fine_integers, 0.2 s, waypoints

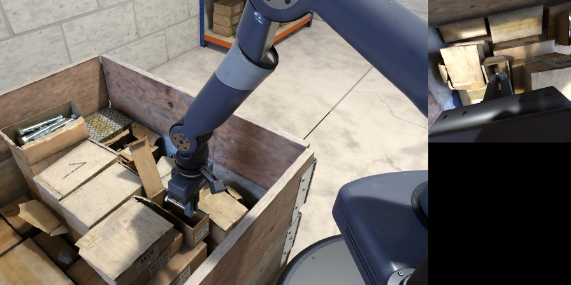R 294 431 251, -4 4 -100, -78 62 5, 9. Camera -232 443 884, 77 -10 -63, -11 -99 1
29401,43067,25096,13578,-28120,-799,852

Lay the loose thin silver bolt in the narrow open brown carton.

29129,42881,17919,13602,-28095,-774,0
